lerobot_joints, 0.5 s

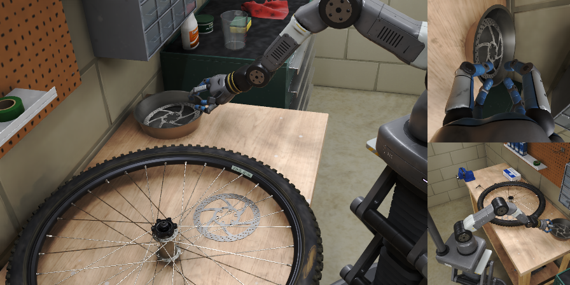R joints 53 56 87 0 -21 49, 401 -502 110, 51 -67 -54, -39 -74 55, 30, tips 0 -22 123, 22 0 123, 0 21 123, -24 0 123. Torso joints 313. Camera 868 567 791, -35 -73 -58, -88 46 -6
{"j1.pos": 52.9, "j2.pos": 56.1, "j3.pos": 87.1, "j4.pos": -0.2, "j5.pos": -20.8, "j6.pos": 49.2, "grip.pos": 24, "thumb_x.pos": 0.0, "thumb_y.pos": -22.1, "thumb_z.pos": 123.2, "index_x.pos": 21.5, "index_y.pos": 0.0, "index_z.pos": 123.4, "middle_x.pos": 0.0, "middle_y.pos": 21.4, "middle_z.pos": 123.3, "ring_x.pos": -24.3, "ring_y.pos": 0.0, "ring_z.pos": 123.1, "t1.pos": 313.3}

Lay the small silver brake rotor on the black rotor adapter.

{"j1.pos": 52.9, "j2.pos": 46.2, "j3.pos": 92.7, "j4.pos": -0.1, "j5.pos": -16.5, "j6.pos": 59.8, "grip.pos": 23, "thumb_x.pos": 0.0, "thumb_y.pos": -21.7, "thumb_z.pos": 123.1, "index_x.pos": 22.0, "index_y.pos": 0.0, "index_z.pos": 123.2, "middle_x.pos": 0.0, "middle_y.pos": 21.9, "middle_z.pos": 123.0, "ring_x.pos": -21.7, "ring_y.pos": 0.0, "ring_z.pos": 123.1, "t1.pos": 313.3}
